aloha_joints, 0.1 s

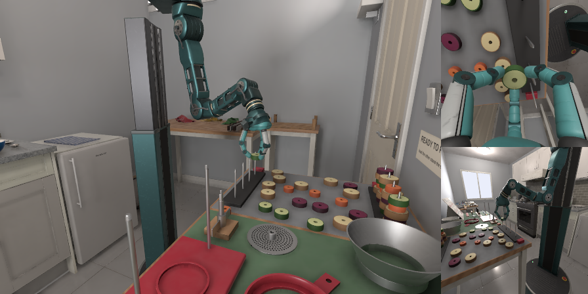R joints 40 6 111 -13 -79 -162, 365 -267 996, 1 0 -100, -50 86 0, 36, tips 0 -26 152, 23 13 152, -23 13 152. Torso joints 840. Base. Camera 306 -1088 1231, -8 97 -25, 100 8 -2
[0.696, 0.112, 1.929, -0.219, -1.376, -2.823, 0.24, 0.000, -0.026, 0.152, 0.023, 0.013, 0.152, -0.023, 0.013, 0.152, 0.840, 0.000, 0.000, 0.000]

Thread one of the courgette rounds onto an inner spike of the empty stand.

[0.791, 0.090, 1.997, -0.236, -1.422, -2.821, 0.14, 0.000, -0.016, 0.148, 0.010, 0.006, 0.146, -0.010, 0.006, 0.146, 0.840, 0.000, 0.000, 0.000]
